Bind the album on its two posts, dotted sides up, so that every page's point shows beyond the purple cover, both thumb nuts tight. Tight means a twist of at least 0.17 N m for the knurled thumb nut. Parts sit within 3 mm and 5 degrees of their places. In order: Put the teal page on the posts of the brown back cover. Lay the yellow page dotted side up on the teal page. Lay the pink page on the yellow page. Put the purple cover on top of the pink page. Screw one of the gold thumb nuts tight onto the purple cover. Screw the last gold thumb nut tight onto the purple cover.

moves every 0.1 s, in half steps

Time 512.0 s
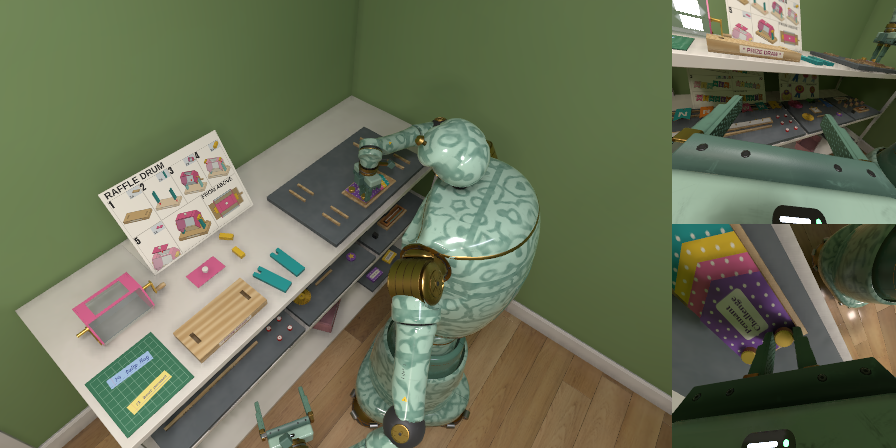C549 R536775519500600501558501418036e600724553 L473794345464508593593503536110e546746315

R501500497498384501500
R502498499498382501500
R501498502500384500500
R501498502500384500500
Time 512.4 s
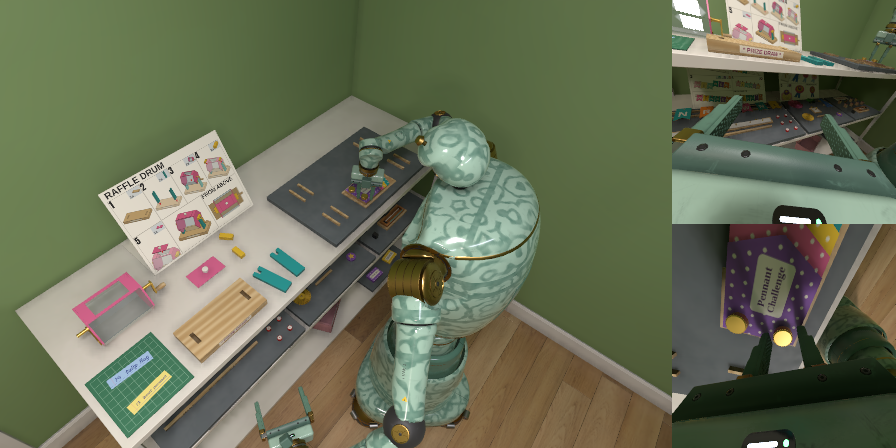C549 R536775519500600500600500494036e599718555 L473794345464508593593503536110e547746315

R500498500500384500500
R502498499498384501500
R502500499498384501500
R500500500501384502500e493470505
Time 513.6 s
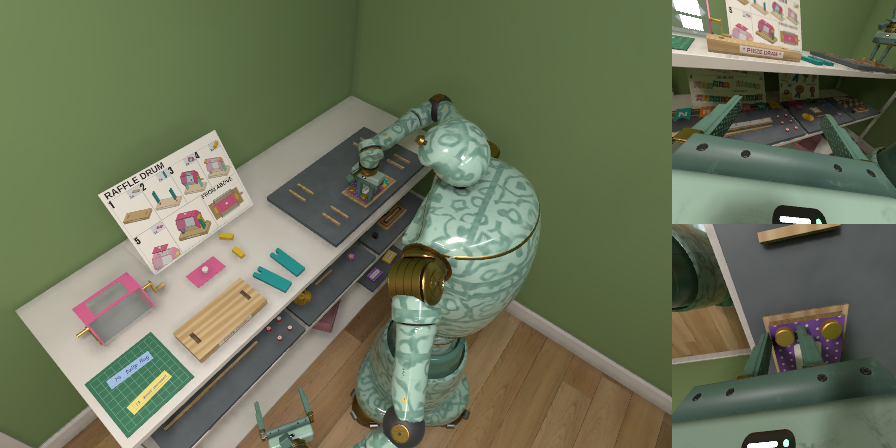C549 R536775519499600501414499550036e595703557 L473794345464508593593503536110e546746315

R500498500498384501500
R501498502500384500500
R500498500500384500500
R500500500500384500500
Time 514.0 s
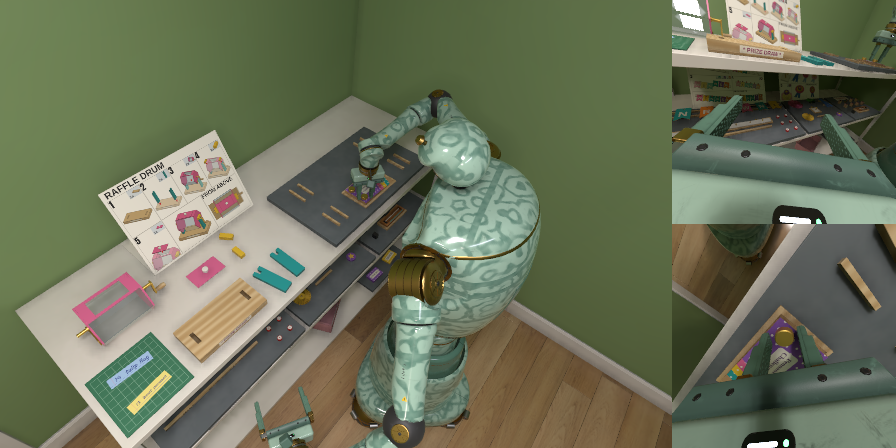C549 R536775519500600500406500465036e594699557 L473794345464508593593503536110e546746315

R502500499500384500500e489476498
R500498500500384500500
R500498500500384500500
R500500500498400501482
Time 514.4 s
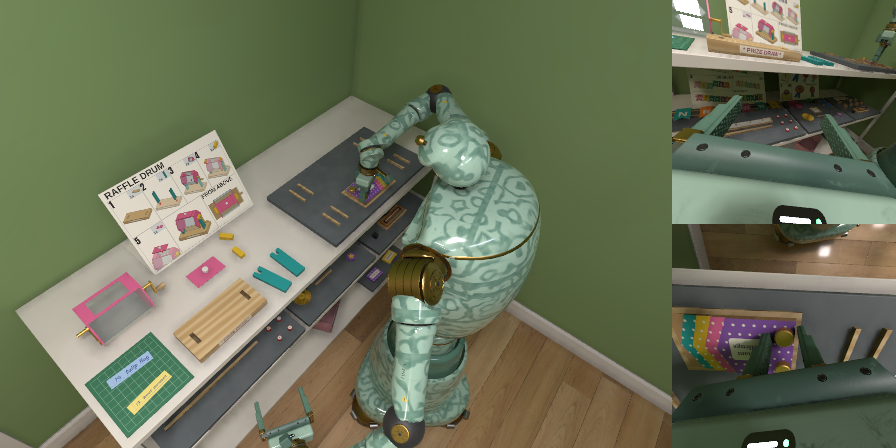C549 R536775519499600500467500406036e592694557 L473794345464508593593503536110e546746315

R500500500500482500500
R500500500500570500500
R502500499500610500500
R503500501500616500500
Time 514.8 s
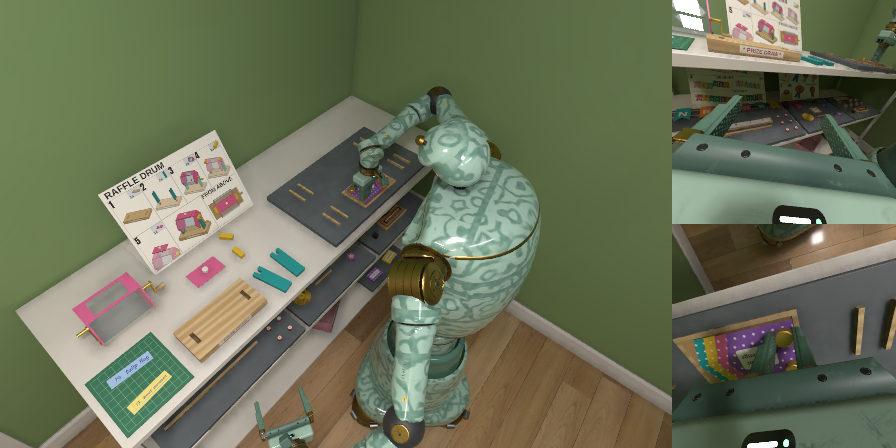C549 R536775519499600500426500433024e593696557 L473794345464508593593503536110e546746315

R501500502500616500500
R500500500500616500500
R502500499500616500493
R503500501499618498504e504516499
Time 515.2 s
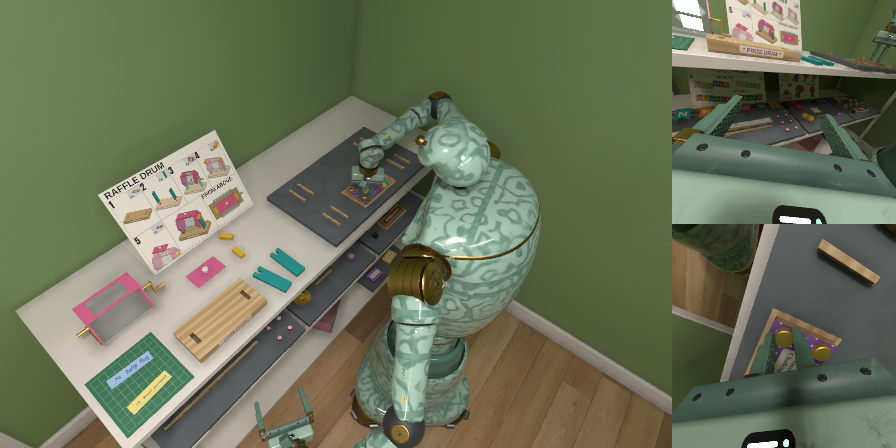C549 R536775519499600500401499515024e595701557 L473794345464508593593503536110e546746315

R503500501499618498500
R503500501500616500500
R504500499502616499500
R504500499501616497500
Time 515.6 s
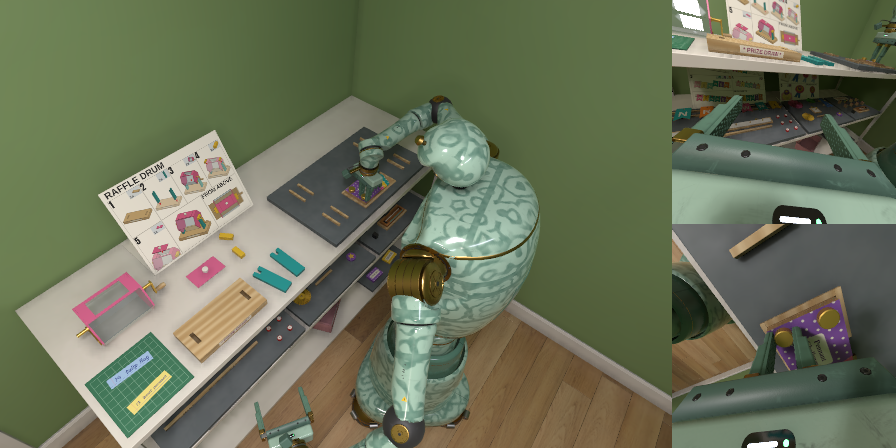C549 R536775519499600501450499586024e596705557 L473794345464508593593503536110e546746315

R503500498499616498500
R503500498500616500500
R503500498499616498500
R505500497499616498500
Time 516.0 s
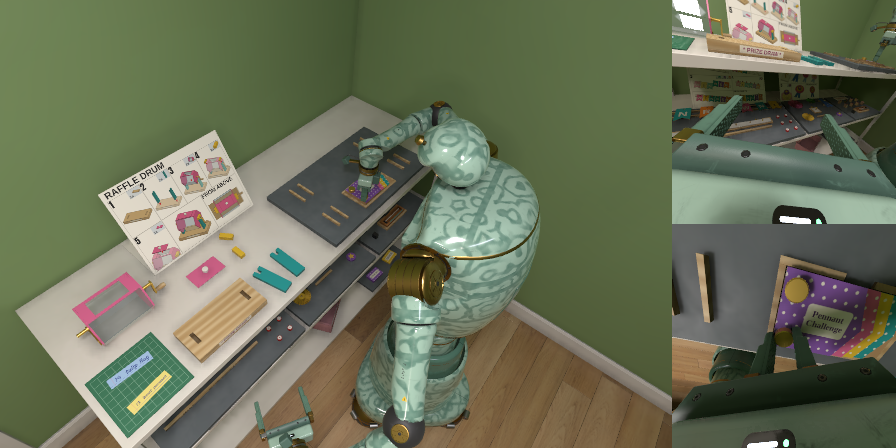C549 R536775520499600500535500594024e597710557 L473794345464508593593503536110e546746315

R505500497499616498500
R505500497499616498500
R504500495499616498500e502518496
R502500496499616498500
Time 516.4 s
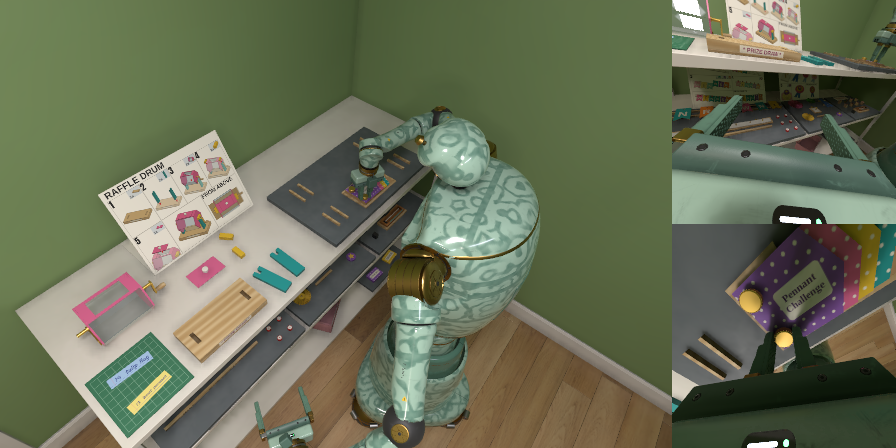C549 R536775520499600500595501531024e599714556 L473794346464508593593503536110e546746315

R502500496499616498500
R502500496499616498500
R502500496499616498500
R502500496499616498500
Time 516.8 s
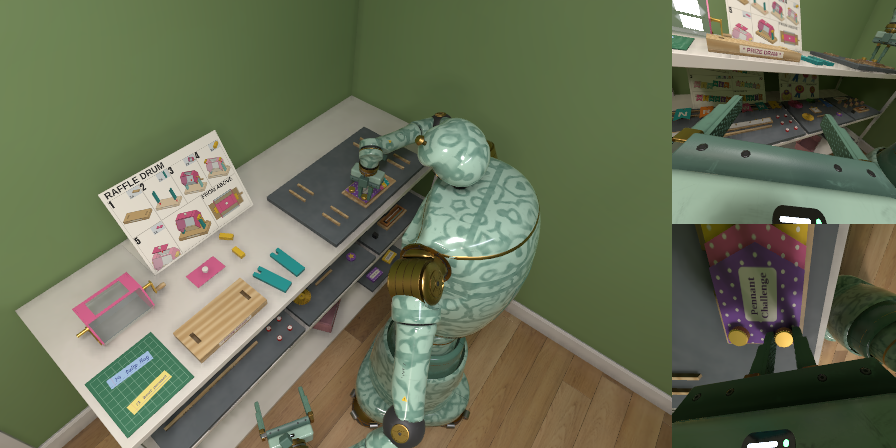C549 R536775520499600501584501446024e600719555 L473794345464508593593503536110e546746315

R501500494499616498500
R501500497499608498500
R501500497499566498500
R501500497500522500500
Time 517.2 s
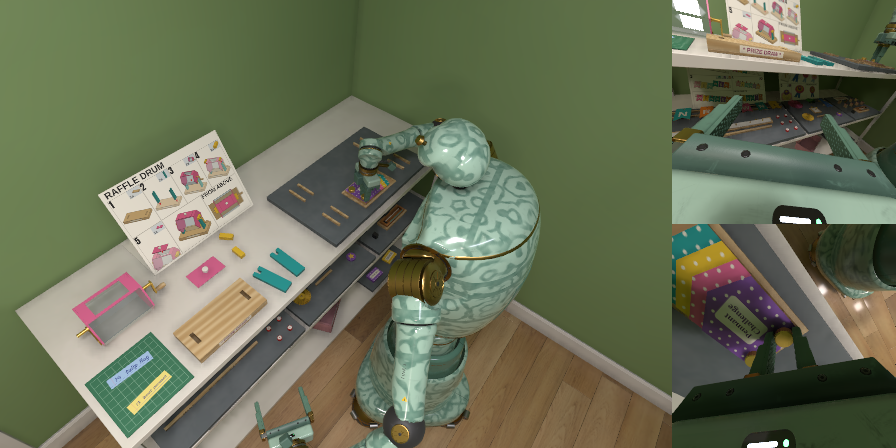C549 R536775520499600501536501407024e600724553 L473794345464508593593503536110e546746315

hold
hold
R501500497500450500512
R501500497500400500500
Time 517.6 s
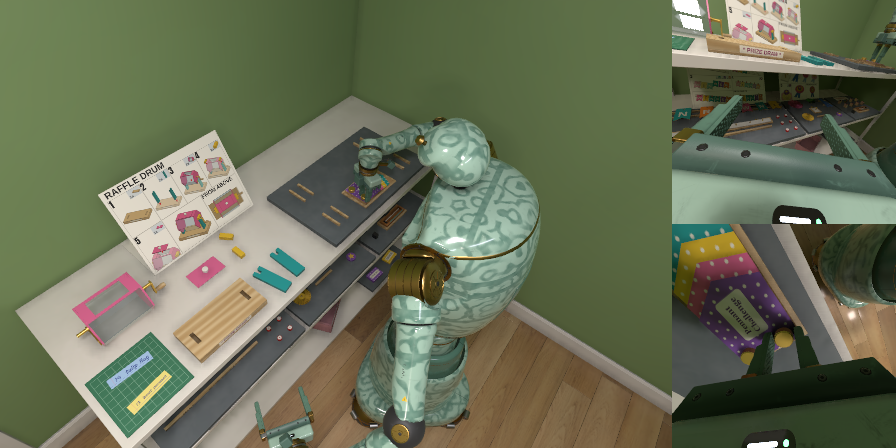C549 R536775519499600501558501419036e600724553 L473794345464508593593503536110e546746315

R501500497498384501500
R502498499498382501500
R501498502500384500500
R500498500500384500500
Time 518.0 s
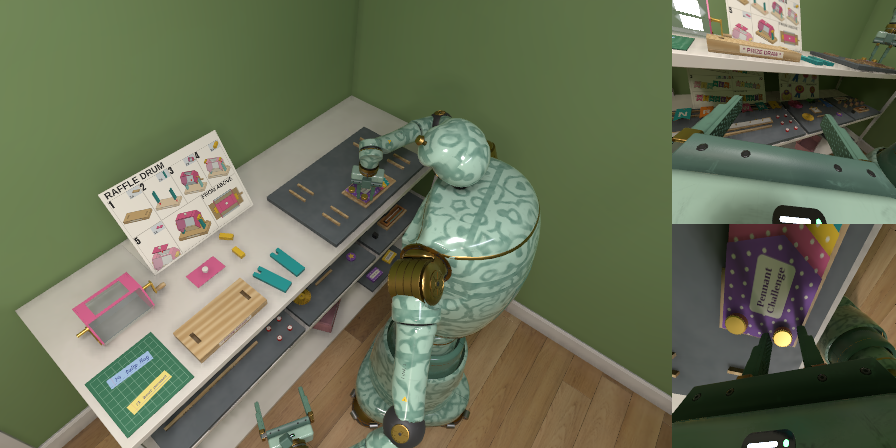C549 R536775519500600500600500494036e599718555 L473794345464508593593503536110e546746315

R500498500500384500500
R501498502498384501500
R503498501498384501500
R502500499501384502500e493472505
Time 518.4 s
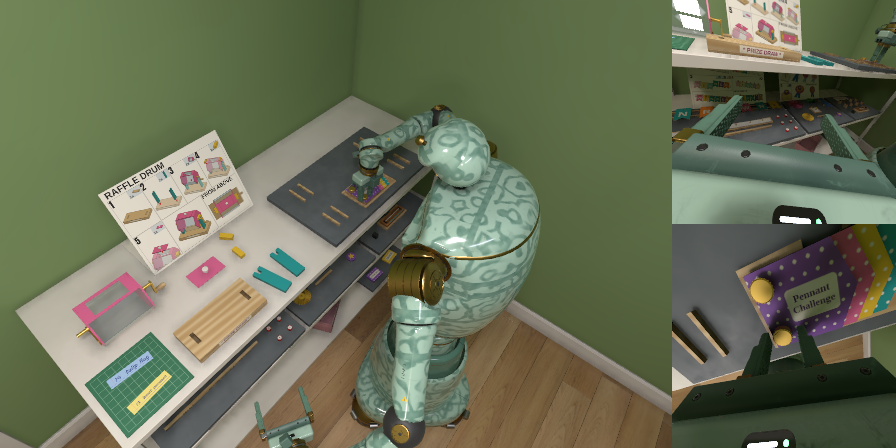C549 R536775519500600500567500574036e598713556 L473794345464508593593503536110e546746315

R500500500501384502500
R500498500500384500500
R500498500500384500500
R500500500498384501500
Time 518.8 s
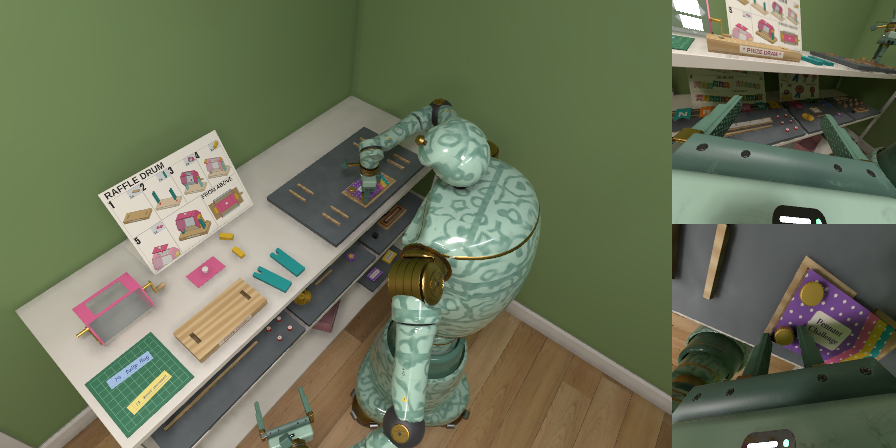C549 R536775519499600501485499599036e597707557 L473794345464508593593503536110e546746315

R500500500498384501500
R501498502500384500500
R500498500500384500500
R500500500500384500500
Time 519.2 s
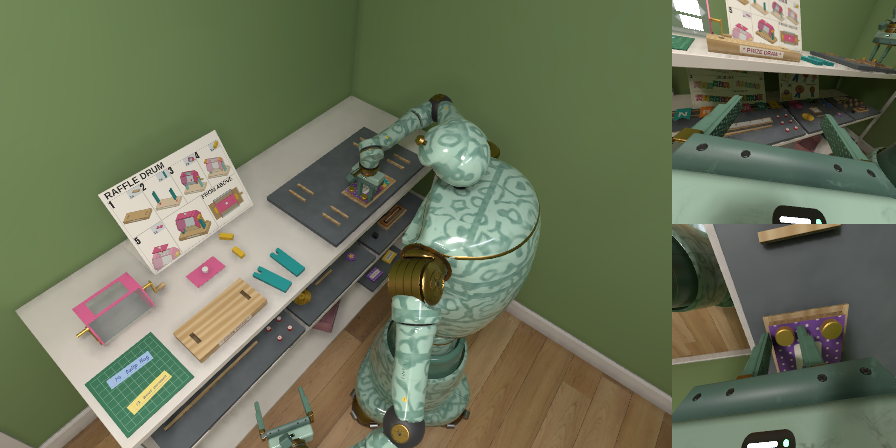C549 R536775519499600500414499550036e596703557 L473794345464508593593503536110e546746315

R500500500500384500500
R500498500500384500500
R500498500500384500500e490474500
R500498500498384501500
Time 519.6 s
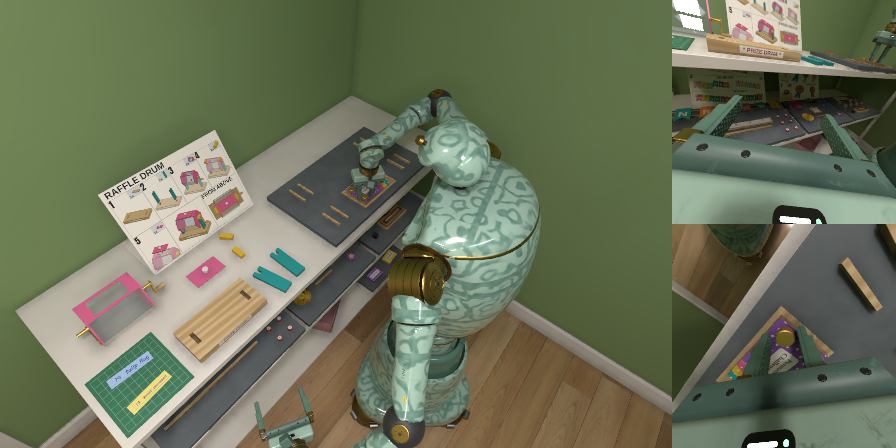C549 R536775519499600501403500475036e594698557 L473794345464508593593503536110e546746315

R500498500498384501500
R500500500500384500500
R500500500500384500500
R500498500500400500482
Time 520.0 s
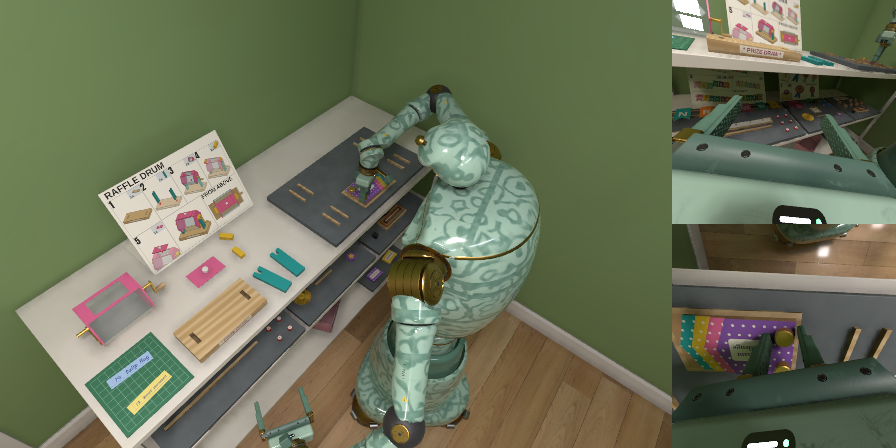C549 R536775519499600500467500406036e592694557 L473794345464508593593503536110e546746315

R500498500500482500500
R502500499502570499500
R502500499502610499500
R503500501500618500493
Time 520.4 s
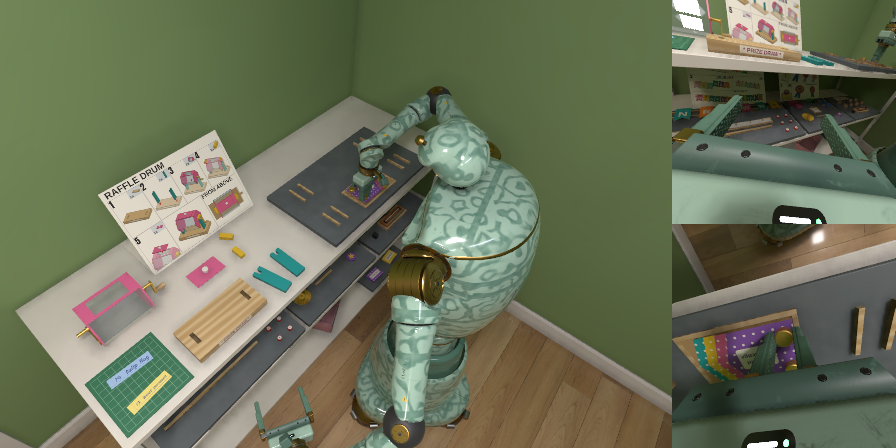C549 R536775519499600501426500433024e593696557 L473794345464508593593503536110e546746315

R503500501500618500504
R502500499500616500500
R502502499500616500500e506516501
R502502499500616500500
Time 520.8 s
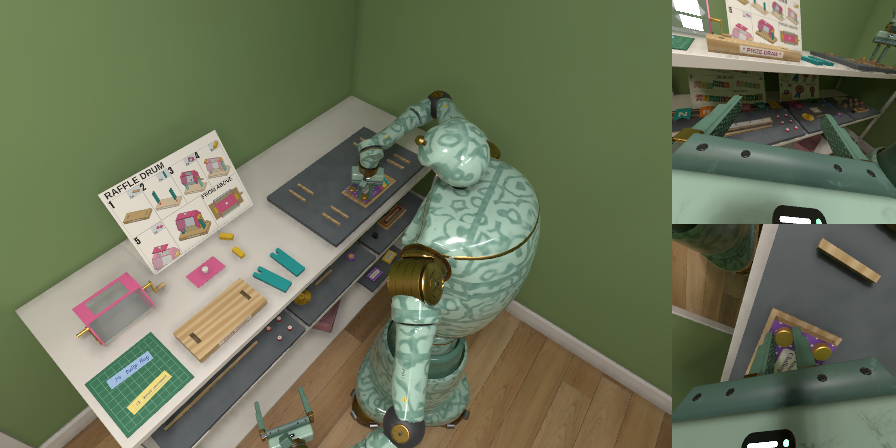C549 R536775519499600501401499515024e594700557 L473794345464508593593503536110e546746315

R502502499500616500500
R502502499499616498500
R503502498500616500500
R503502498500616500500
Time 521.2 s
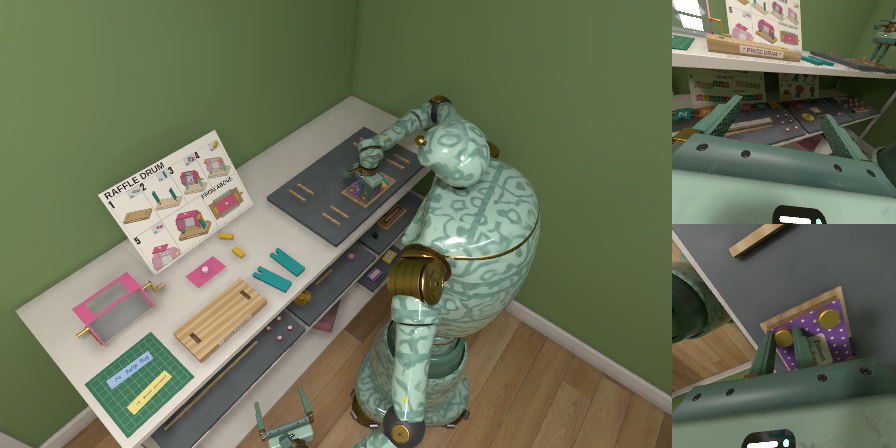C549 R536775519499600501449499586024e596704557 L473794345464508593593503536110e547746315

R503502498499616498500
R503502498499616498500
R503502498500618500500
R503502498500618500500
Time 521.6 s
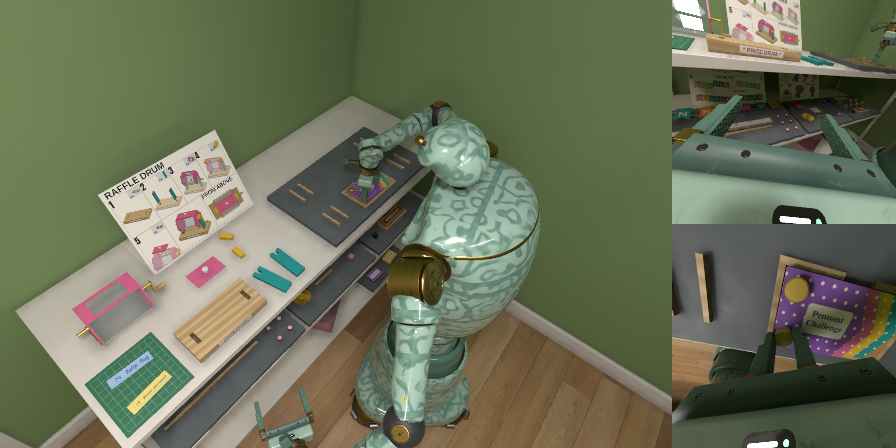C549 R536775520499600501536500593024e597710557 L473794345464508593593503536110e547746315

R503502498499616498500
R502502496499616498500e502518496
R502502496499616498500
R502502496499616498500
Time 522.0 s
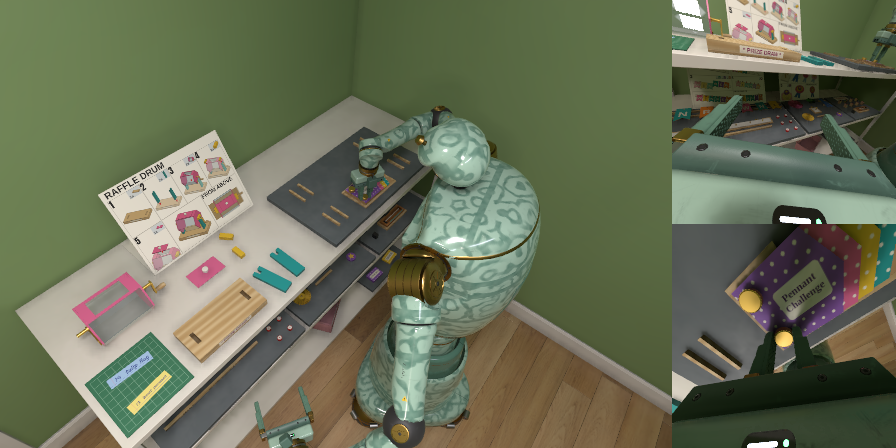C549 R536775520499600500595501531024e598714556 L473794345464508593593503536110e546746315

R502502496499616498500
R502502496500616500500
R502502496500616500500
R502502496499614498500
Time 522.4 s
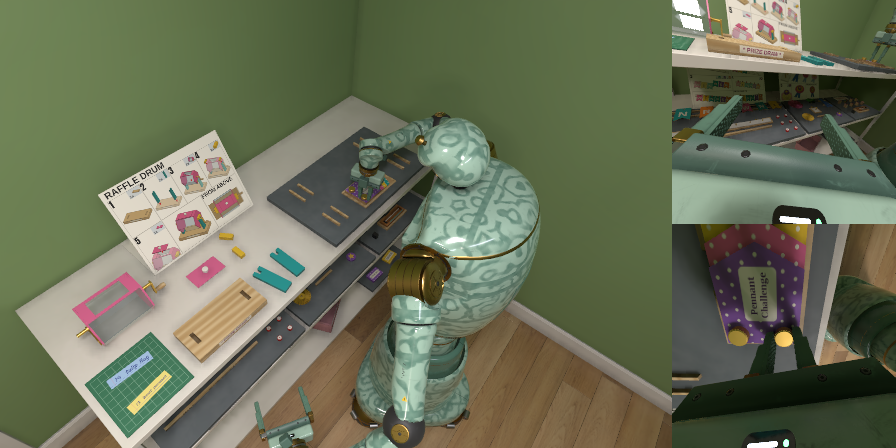C549 R536775520499600501584501446024e600719555 L473794345464508593593503536110e546746315

R502502496499616498500
R501502497499608498500
R501502497497566499500
R501502497498522501500
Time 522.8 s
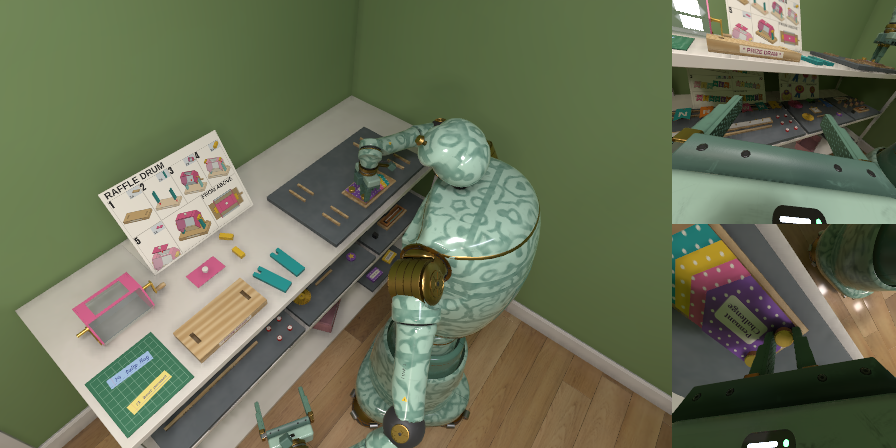C549 R536775520499600500536501407024e600724553 L473794345464508593593503536110e546746315

hold
hold
R500500500500500500500
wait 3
R501500497500450500512
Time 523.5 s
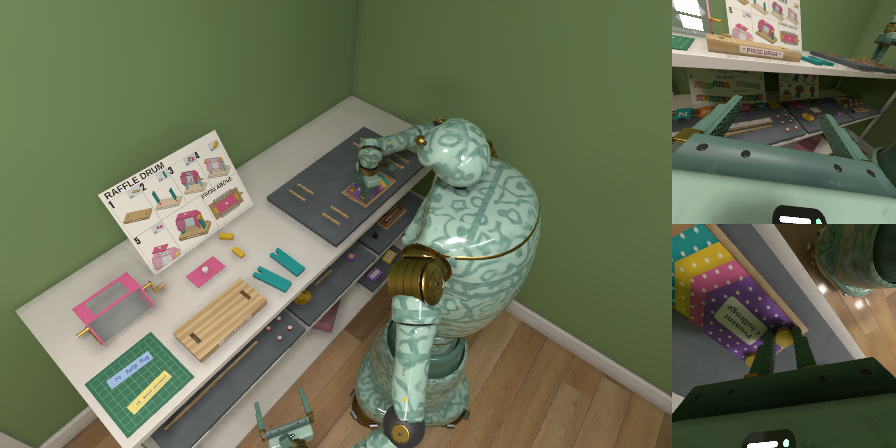C549 R536775520499600500535501406024e601725553 L473794345464508593593503536110e546746315

R501500497500400500500
R501500497500384500500
R502500499500384500500
R501498502498384501500
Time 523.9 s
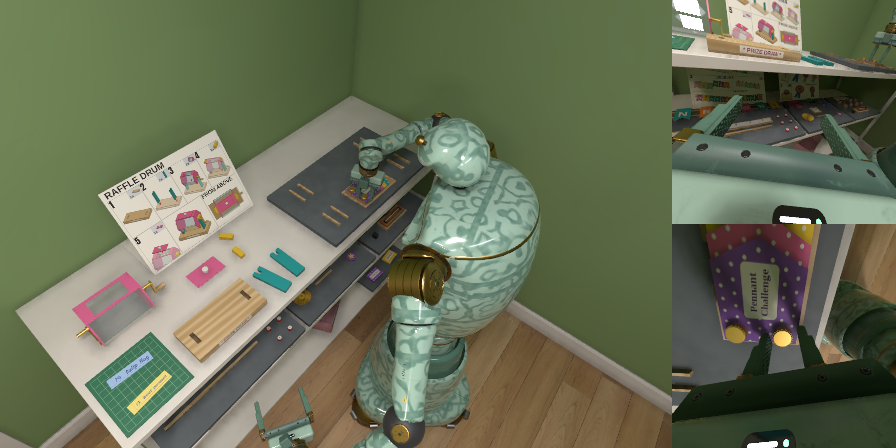C549 R536775519500600501592501462036e599719554 L473794345464508593593503536110e546746315

R501498502498384501500
R500498500500384500500
R502498499500384500500
R502498499500384500500
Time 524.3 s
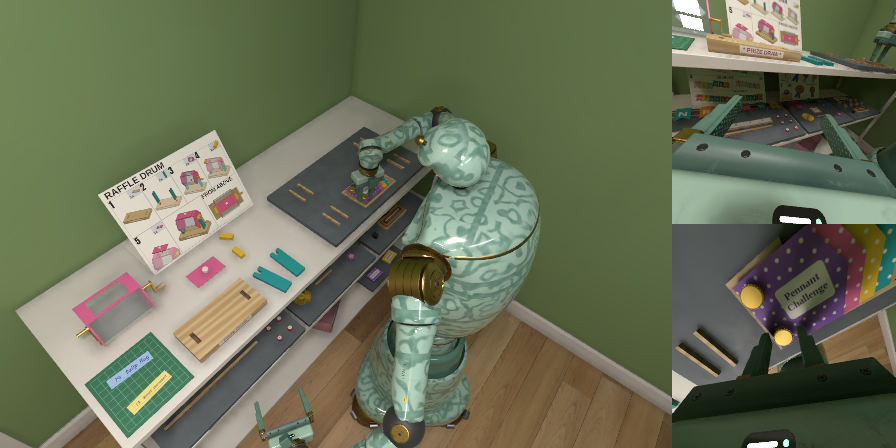C549 R536775519500600500582500557036e598714556 L473794345464508593593503536110e546746315

R500500500498384501500
R500500500498384501500
R501500502499384503500
R500498500501384502500
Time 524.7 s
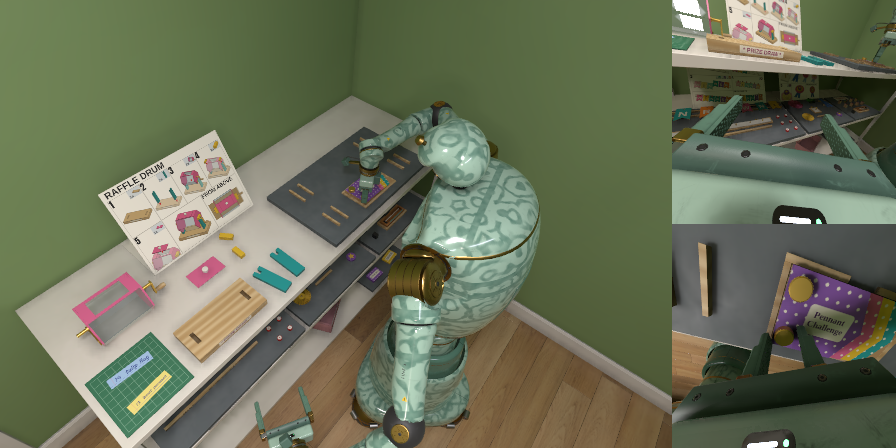C549 R536775519499600500507500600036e598710557 L473794345464508593593503536110e546746315

R500498500500384500500
R500498500500384500500e492472503
R500498500500384500500
R500500500498384501500
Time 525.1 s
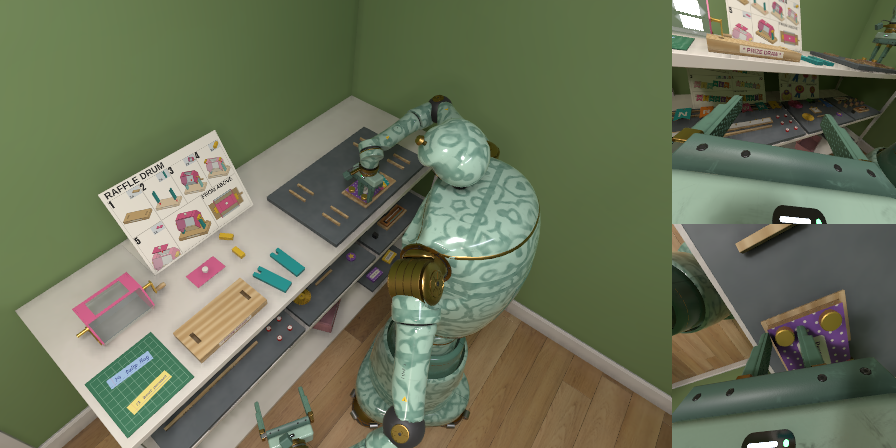C549 R536775519499600501427499568036e596704557 L473794345464508593593503536110e546746315

R501500502498384501500
R501498502500384500500
R500498500500400500482
R500500500500480500500
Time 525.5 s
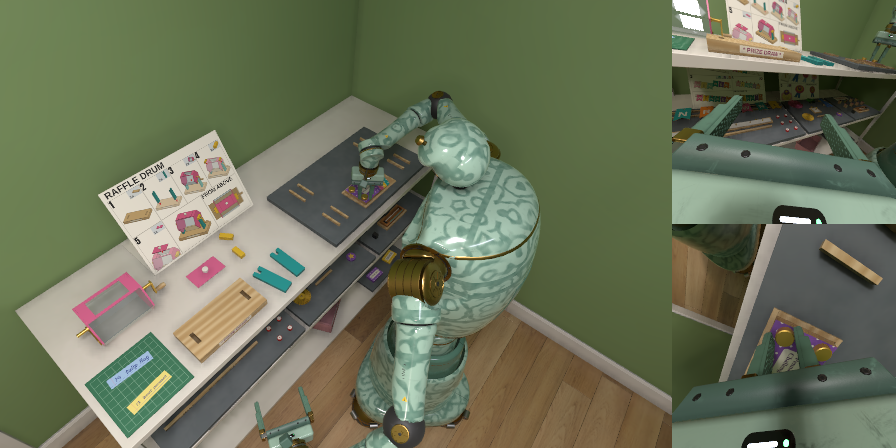C549 R536775519499600500400499501024e595700557 L473794345464508593593503536110e546746315

R500500500500564500500
R502500499500602500500
R502500499500608500500
R503500498499610498493
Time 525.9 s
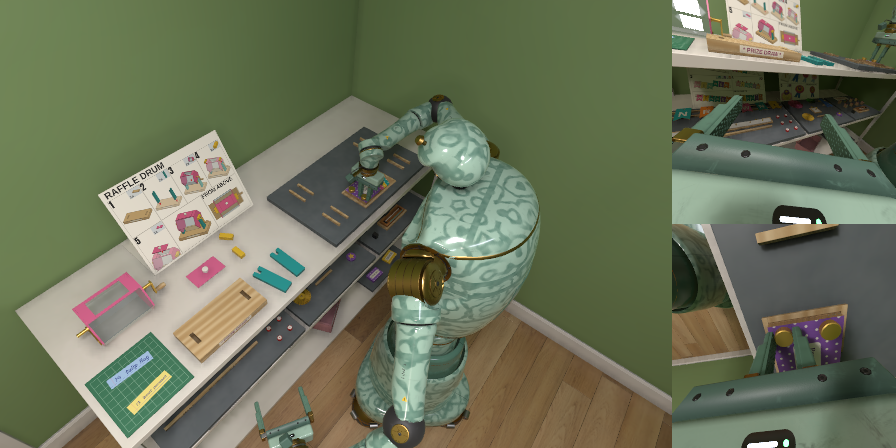C549 R536775519499600500427499568024e596704557 L473794345464508593593503536110e546746315

R503500498499610498504
R503500498499608498500
R503502498499608498500e503514498
R503502498499608498500
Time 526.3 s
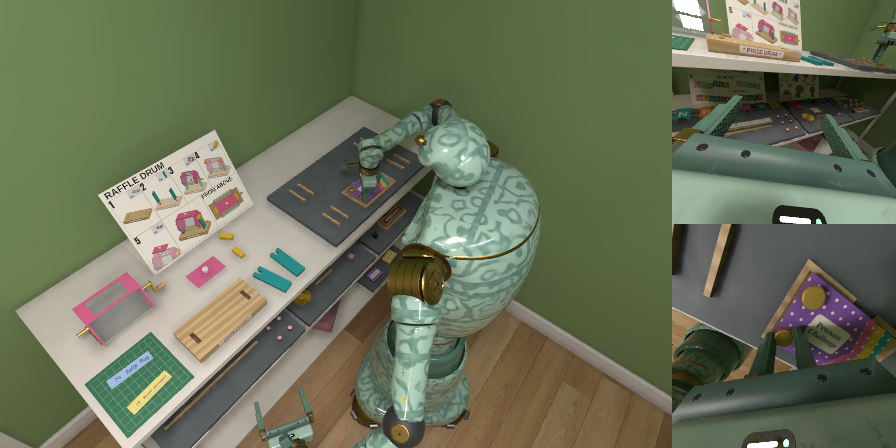C549 R536775519499600500501500600024e597708557 L473794345464508593593503536110e546746315

R503500498499608498500
R503500498499608498500
R503502498499608498500
R502502496499608498500
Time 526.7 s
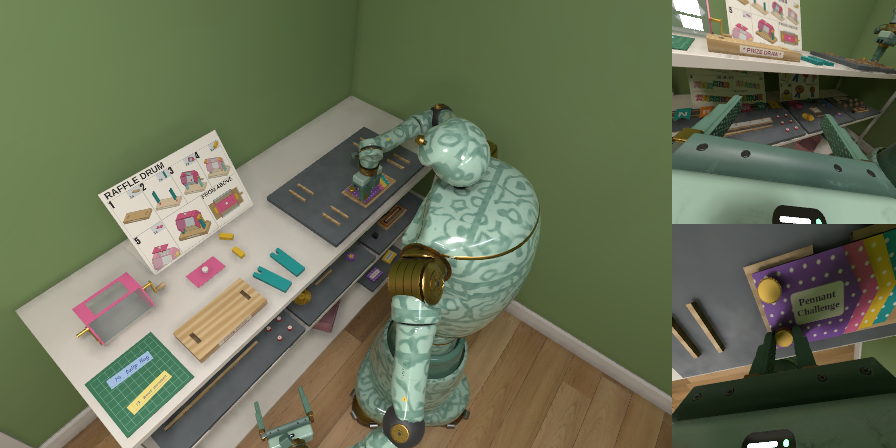C549 R536775520499600500575501567024e598712556 L473794345464508593593503536110e546746315

R502502496499608498500
R502502496499608498500
R502500496499602498490
R502500496499576498500
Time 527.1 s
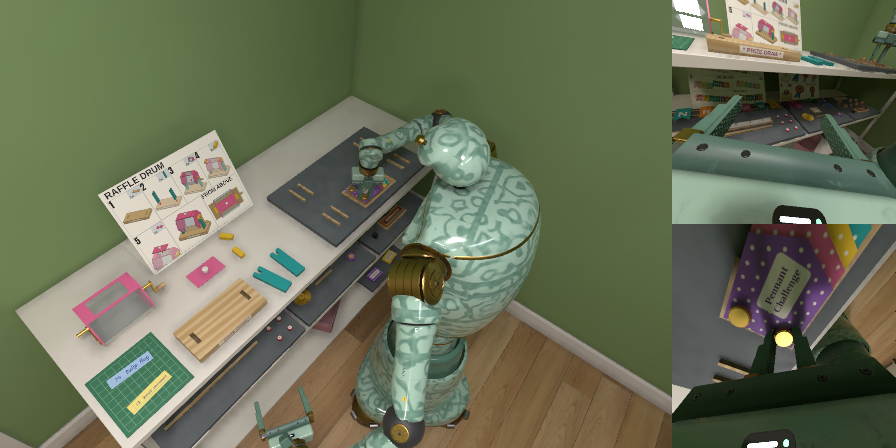C549 R536775520499600500600501495024e599717555 L473794345464508593593503536110e546746315

R502500496499550498500
R502502496499538498500
R502502496500536500500
R502502499500536500500
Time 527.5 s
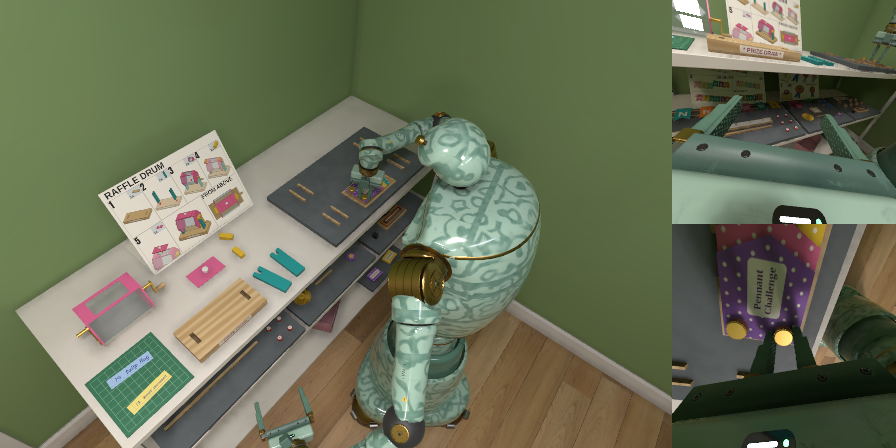C549 R536775519499600501594501466024e600719554 L473794345464508593593503536110e546746315

R502502499499532498500
R503500501499520498500
hold
hold
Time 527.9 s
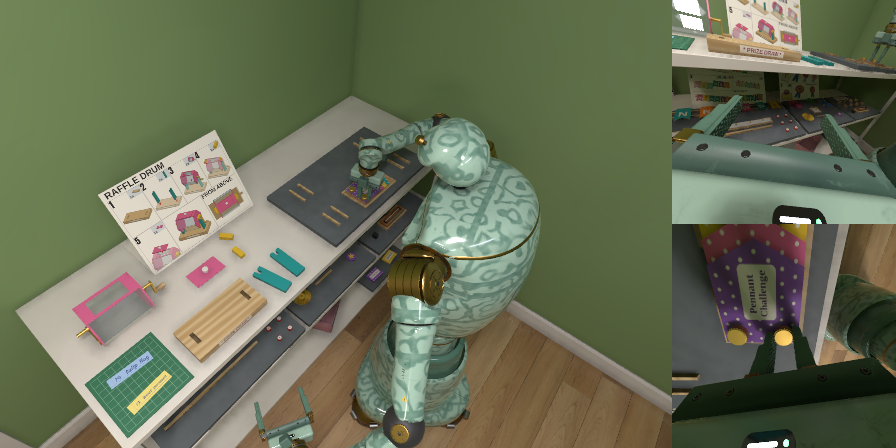C549 R536775519499600500589501455024e600720554 L473794345464508593593503536110e546746315

R503500501502500499512
hold
R502500499500500500500
hold
R500496500
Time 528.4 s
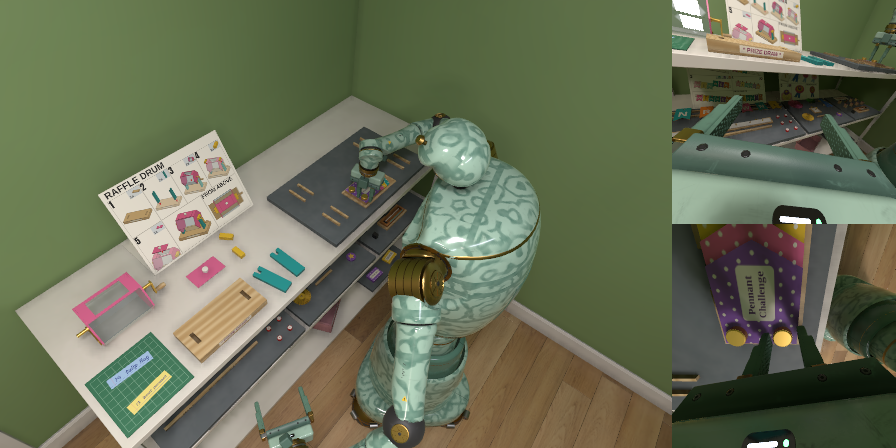C549 R536776519499600500589501455036e600720554 L473794345464508593593503536110e546746315

R500480500
R501460502501500502506
R504434509506500505500
R511416519514500510531
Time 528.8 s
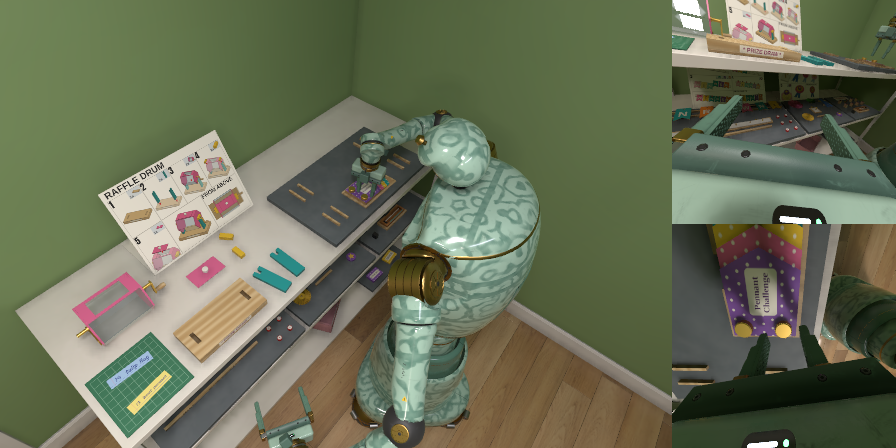C549 R536767520497600502589503455042e600716555 L473794345464508593593503536110e546746315

R522420536522500514500
R529434553525500519533
R539448568524500517500
R546456577519500514508
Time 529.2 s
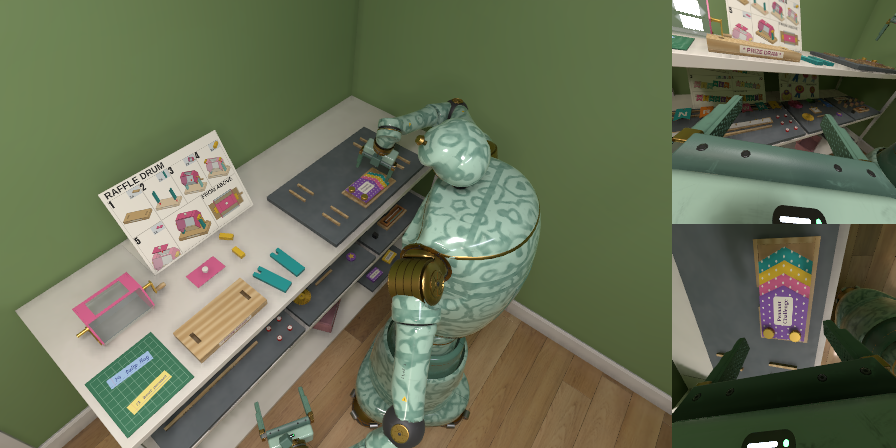C549 R543752531485597520588523457104e613706558 L473794345464508593593503536110e546746315

R548466584514500510500
R548474584509500506500
R539484568505500504500
R526490545
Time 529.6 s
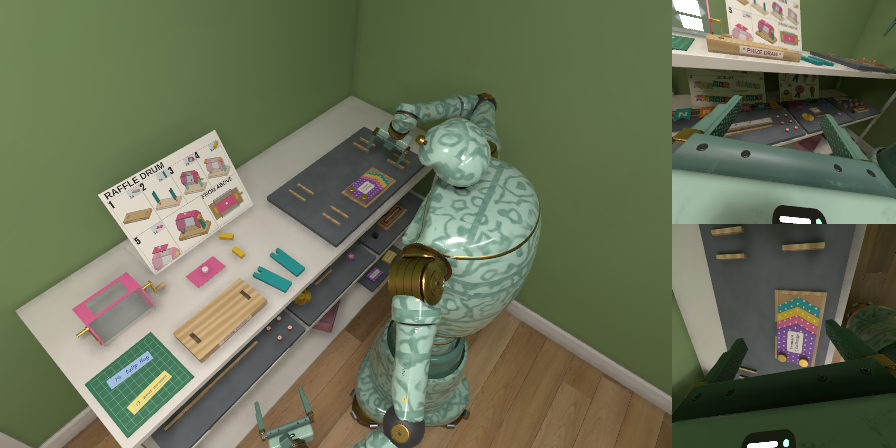C549 R553746548479594527586531460110e633699555 L473794345464508593593503536110e546746315

R511496524
hold
R500500500
hold
hold
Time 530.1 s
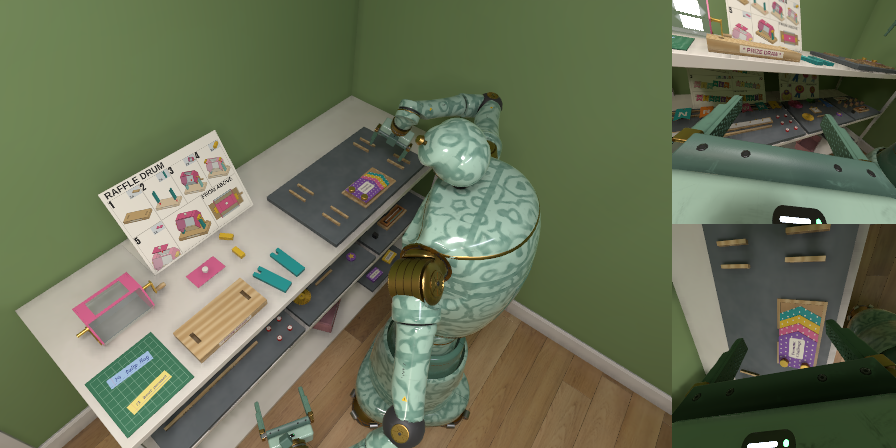C549 R554745551479594527586531459110e636698554 L473794345464508593593503536110e546746315

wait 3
R501500497
hold
R500500500
hold
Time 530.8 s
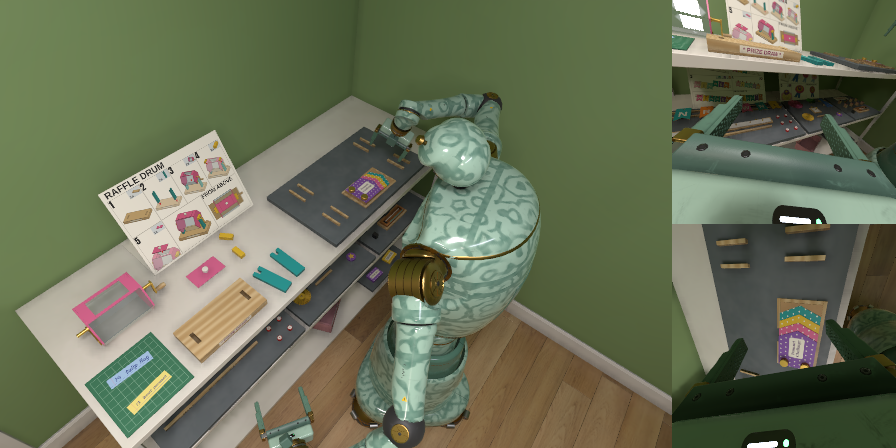C549 R554745551479594527586531459110e635698555 L473794345464508593593503536110e546746315

hold
hold
hold
hold
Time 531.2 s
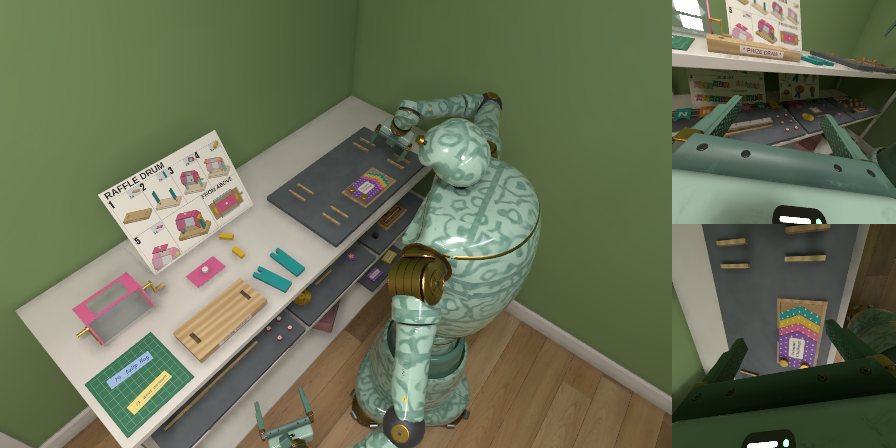C549 R554745551479594527586531459110e635698555 L473794345464508593593503536110e546746315

hold
hold
hold
hold
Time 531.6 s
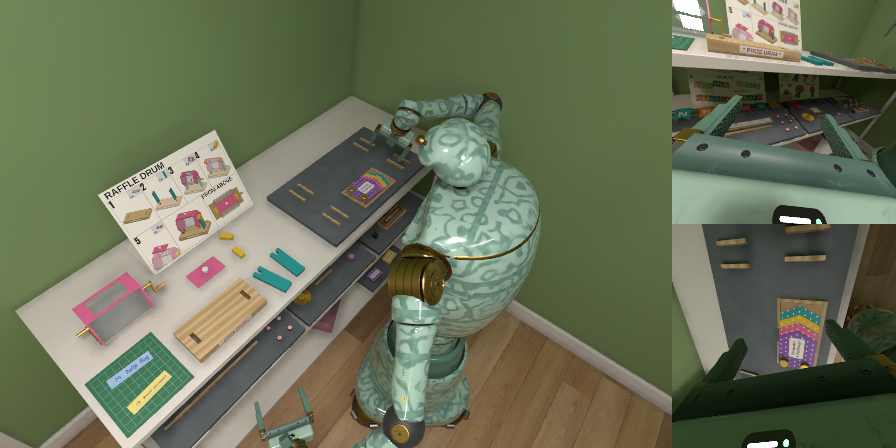C549 R554745551479594527586531459110e635698555 L473794345464508593593503536110e546746315

done
